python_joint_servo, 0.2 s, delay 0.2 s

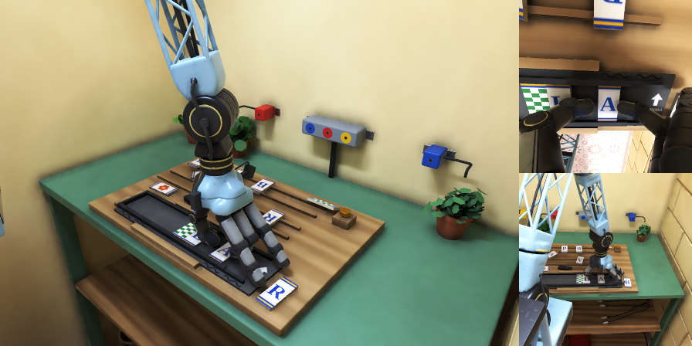R joints 5 35 -14 132 25 13 32, 511 -157 854, 2 -5 -100, 29 -96 6, 36, tips 0 -30 158, 30 123 159, 0 29 161, -30 116 164. Torso joints 541. Camera 231 -704 1330, 49 75 -45, 84 -55 1
arm.servo_j([0.093, 0.616, -0.245, 2.303, 0.441, 0.225, 0.557])
arm.gripper.move(0.036)
arm.move_thumb(0.000, -0.030, 0.158)
arm.move_index(0.030, 0.123, 0.159)
arm.move_middle(0.000, 0.029, 0.161)
arm.move_ring(-0.030, 0.116, 0.164)
torso.move(0.541)

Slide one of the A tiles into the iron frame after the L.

arm.servo_j([0.083, 0.612, -0.253, 2.307, 0.439, 0.225, 0.562])
arm.gripper.move(0.037)
arm.move_thumb(0.000, -0.032, 0.158)
arm.move_ring(-0.030, 0.118, 0.162)
